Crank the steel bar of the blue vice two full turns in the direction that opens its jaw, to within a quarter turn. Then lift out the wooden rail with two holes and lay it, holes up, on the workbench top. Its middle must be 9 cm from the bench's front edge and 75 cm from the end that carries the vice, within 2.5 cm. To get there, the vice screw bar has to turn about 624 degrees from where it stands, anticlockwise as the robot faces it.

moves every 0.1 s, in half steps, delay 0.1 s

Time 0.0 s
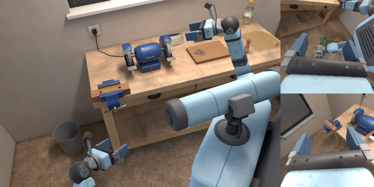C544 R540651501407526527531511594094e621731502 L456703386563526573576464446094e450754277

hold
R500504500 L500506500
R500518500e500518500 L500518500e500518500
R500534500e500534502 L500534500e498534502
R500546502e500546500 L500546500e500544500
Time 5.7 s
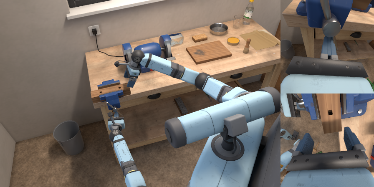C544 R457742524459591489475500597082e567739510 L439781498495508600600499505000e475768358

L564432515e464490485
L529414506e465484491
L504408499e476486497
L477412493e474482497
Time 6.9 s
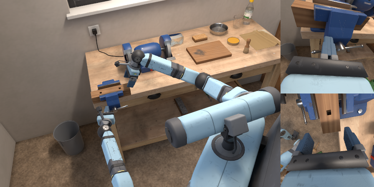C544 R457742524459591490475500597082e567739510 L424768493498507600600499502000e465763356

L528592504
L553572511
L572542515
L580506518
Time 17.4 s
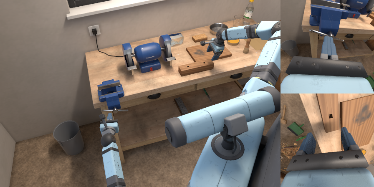C544 R595749583477596519477476594069e649658497 L431760474496509600600500504000e457773332

hold
hold
R500500500
hold
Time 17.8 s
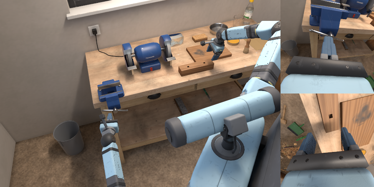C544 R595749583477596519477476594069e649658497 L431760474496509600600500504000e457773332

hold
hold
hold
hold
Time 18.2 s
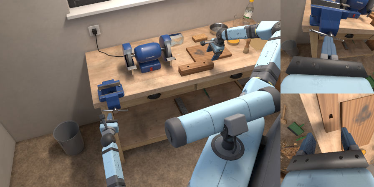C544 R595749583477596519477476594069e649658497 L431760474496509600600500504000e457773332

hold
hold
hold
hold
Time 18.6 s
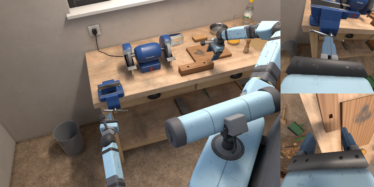C544 R595749583477596519477476594069e649658497 L431760474496509600600500504000e457773332

done
